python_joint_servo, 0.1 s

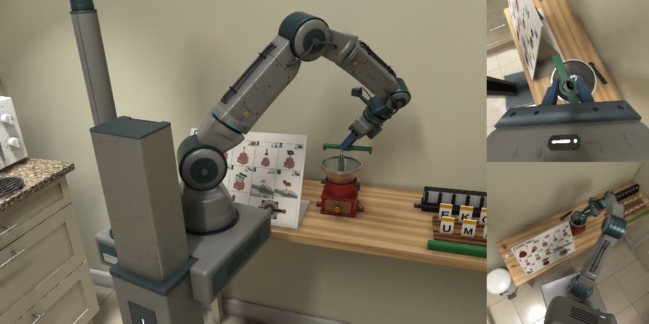R joints 47 39 12 90 27 72 49, 523 -218 246, 11 61 -78, 99 -16 1, 35. Torso joints 584. Base. Camera -681 -590 727, 78 49 -39, 51 -86 -6
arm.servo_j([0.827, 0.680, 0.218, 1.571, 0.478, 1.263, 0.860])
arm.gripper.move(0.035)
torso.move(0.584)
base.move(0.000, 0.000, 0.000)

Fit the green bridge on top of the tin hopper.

arm.servo_j([0.788, 0.697, 0.227, 1.556, 0.481, 1.248, 0.883])
arm.gripper.move(0.025)
